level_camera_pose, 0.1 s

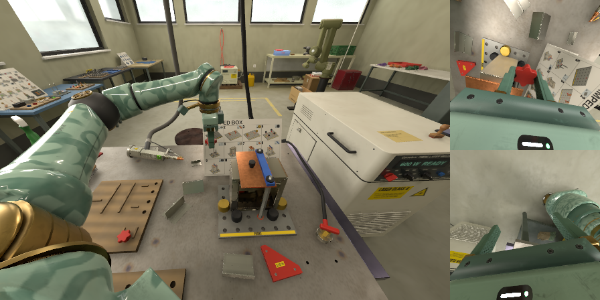R 506 359 -191, -1 100 -1, -85 -1 -53, 110. L -52 310 466, -1 100 0, -13 0 99, 39. Base. Head 33 37. Camera 611, 0 60 80, 100 0 0
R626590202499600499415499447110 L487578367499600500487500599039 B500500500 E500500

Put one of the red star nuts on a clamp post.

L503577368499600500473499596031
